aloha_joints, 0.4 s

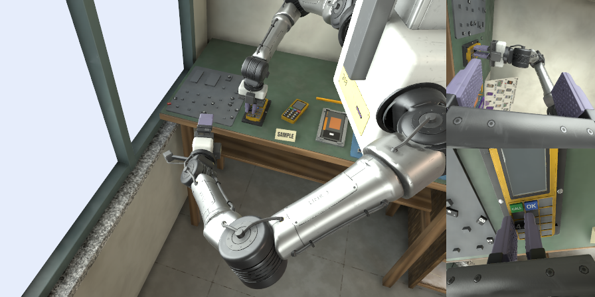R joints 21 73 -65 128 49 -69 -11, 280 -346 899, 0 0 -100, -93 36 0, 14. L joints 67 25 -105 93 20 31 132, 445 -81 1045, -12 -99 0, 0 0 100, 94. Torso joints 468. Base. Camera 433 661 1787, -3 -67 -74, -100 4 1
[1.174, 0.444, -1.836, 1.616, 0.341, 0.548, 2.309, 1.00, 0.370, 1.282, -1.128, 2.234, 0.856, -1.211, -0.191, 0.15, 0.468, 0.000, 0.000, 0.000]

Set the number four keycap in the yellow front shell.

[1.174, 0.444, -1.836, 1.616, 0.341, 0.548, 2.309, 1.00, 0.369, 1.272, -1.131, 2.224, 0.857, -1.216, -0.193, 0.30, 0.468, 0.000, 0.000, 0.000]
